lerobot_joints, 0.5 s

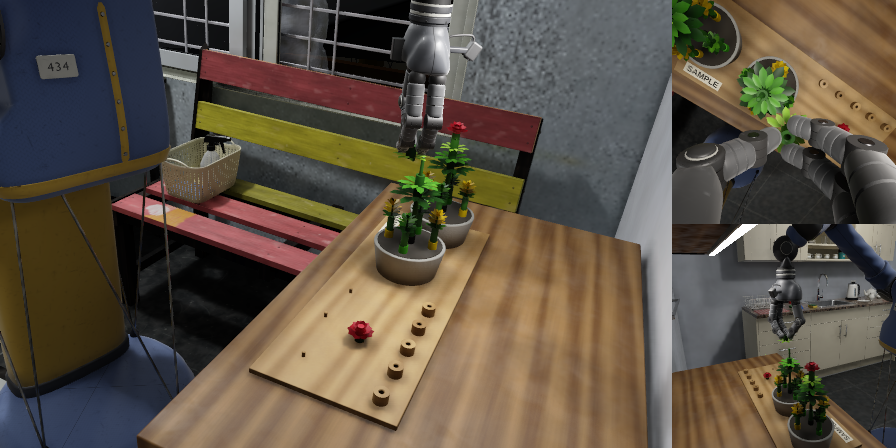R joints 130 -6 -119 81 -63 44 -140, 756 224 274, 0 0 -100, 73 -68 0, 2, tips 0 -14 176, 15 12 178, -15 8 177. Torso joints 589. Base. Camera 1231 -527 571, -56 69 -46, 75 66 8
{"j1.pos": 130.2, "j2.pos": -6.0, "j3.pos": -118.9, "j4.pos": 81.1, "j5.pos": -63.3, "j6.pos": 44.1, "j7.pos": -139.7, "grip.pos": 1, "thumb_x.pos": 0.0, "thumb_y.pos": -14.3, "thumb_z.pos": 176.1, "index_x.pos": 15.2, "index_y.pos": 12.4, "index_z.pos": 177.5, "middle_x.pos": -15.2, "middle_y.pos": 7.8, "middle_z.pos": 176.9, "t1.pos": 589.4, "forward.pos": 0.0, "left.pos": 0.0, "turn_left.pos": 0.0}

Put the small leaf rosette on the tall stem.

{"j1.pos": 130.2, "j2.pos": -6.1, "j3.pos": -118.8, "j4.pos": 80.9, "j5.pos": -63.3, "j6.pos": 44.3, "j7.pos": -139.7, "grip.pos": 0, "thumb_x.pos": 0.0, "thumb_y.pos": -11.5, "thumb_z.pos": 175.2, "index_x.pos": 15.2, "index_y.pos": 10.2, "index_z.pos": 176.8, "middle_x.pos": -15.2, "middle_y.pos": 6.3, "middle_z.pos": 176.2, "t1.pos": 589.4, "forward.pos": 0.0, "left.pos": 0.0, "turn_left.pos": 0.0}
